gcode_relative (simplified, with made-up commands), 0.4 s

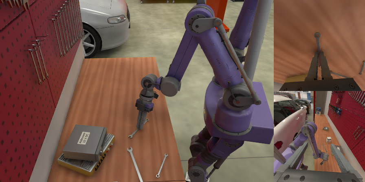R 292 -17 625, -18 88 -44, 98 20 1, 80. L 386 215 14, 11 30 -95, -94 35 0, 8. Camera 183 1024 833, 21 -78 -58, -97 -26 0

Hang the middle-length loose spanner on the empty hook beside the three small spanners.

T2 G91 G1 X0.7 Y1.1 Z35.2 A-2.6 B-1.6 C5.2 S0.4
